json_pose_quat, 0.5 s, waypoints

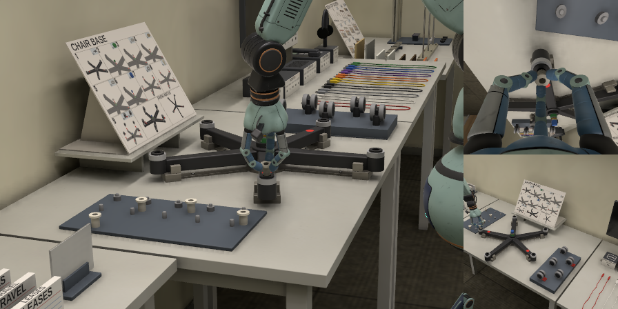R 409 26 99, 5 -23 -97, 91 -38 14, 17, tips 0 -15 146, 17 9 146, -14 9 146. Base. Camera -82 1537 582, 34 -90 -28, -94 -35 -2
{"arm": {"position": [0.409, 0.026, 0.099], "rotation": [0.112, 0.830, 0.545, -0.042], "gripper": 0.017, "thumb": [0.000, -0.015, 0.146], "index": [0.017, 0.009, 0.146], "middle": [-0.014, 0.009, 0.146]}, "base": [0.000, 0.000, 0.000]}

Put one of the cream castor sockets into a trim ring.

{"arm": {"position": [0.408, 0.030, 0.095], "rotation": [0.095, 0.832, 0.545, -0.031], "gripper": 0.003, "thumb": [0.000, -0.001, 0.139], "index": [-0.003, -0.002, 0.135], "middle": [0.004, 0.002, 0.136]}}
